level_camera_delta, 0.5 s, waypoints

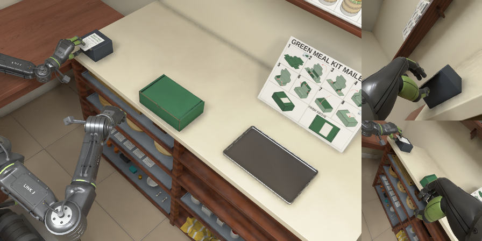R -202 1075 881, 2 98 20, 15 -21 97, 29, tips 15 25 125, 21 69 126, 4 69 125, -12 70 122, -27 72 109. L -408 1156 1409, 42 46 78, -32 88 -34, 25, tips 15 -27 124, 24 -67 125, 6 -68 125, -10 -40 66, -21 -39 60. Base. Camera 2084, 3 76 65, 100 -5 0

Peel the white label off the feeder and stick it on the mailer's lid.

R500500500500500500501t500500500i500500500m500500500r500500500 L503501506500500500492t500494500i500506500m500505500r500500500l500500500 B500500500
